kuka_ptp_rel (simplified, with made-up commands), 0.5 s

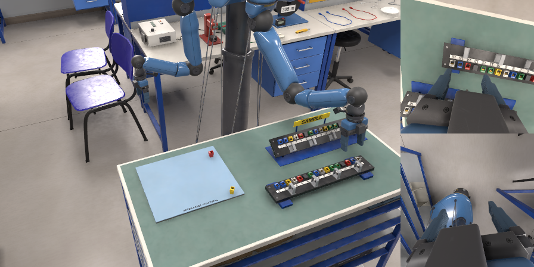R joints 44 -13 124 0 -111 -19, 271 -400 -7, 0 0 -100, -42 -91 0, 94. L joints 71 36 84 0 -111 -16, 265 759 141, 5 16 -99, 82 -56 -5, 70. Torso joints 697. Base. Camera 1577 903 1148, -64 -45 -62, -55 83 -3

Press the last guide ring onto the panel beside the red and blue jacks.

R: PTP_REL {A1 0.14, A2 0.04, A3 -0.06, A4 0.04, A5 0.00, A6 -0.12}
L: PTP_REL {A1 0.13, A2 -0.44, A3 3.85, A4 0.15, A5 -1.83, A6 -0.04}
